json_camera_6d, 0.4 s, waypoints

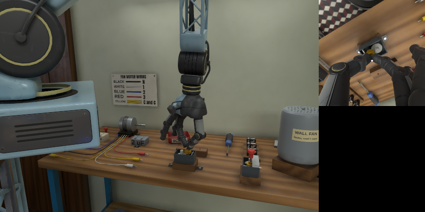R 99 126 840, -3 96 29, -65 -24 72, 0, tips 0 -13 175, 30 95 176, 0 9 177, -30 95 175. Base. Camera 403, -3 -98 -21
{"arm": {"position": [0.099, 0.126, 0.840], "rotation": [-0.758, 0.166, -0.631, -0.651, -0.238, 0.720], "gripper": 0.000, "thumb": [0.000, -0.013, 0.175], "index": [0.030, 0.095, 0.176], "middle": [0.000, 0.009, 0.177], "ring": [-0.030, 0.095, 0.175]}, "base": [0.000, 0.000, 0.000]}

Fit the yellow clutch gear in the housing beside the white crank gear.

{"arm": {"position": [0.099, 0.134, 0.842], "rotation": [-0.758, 0.166, -0.631, -0.652, -0.238, 0.720], "gripper": 0.000, "thumb": [0.000, -0.010, 0.173], "index": [0.030, 0.095, 0.176], "middle": [0.000, 0.004, 0.175], "ring": [-0.030, 0.095, 0.175]}, "base": [0.000, 0.000, 0.000]}
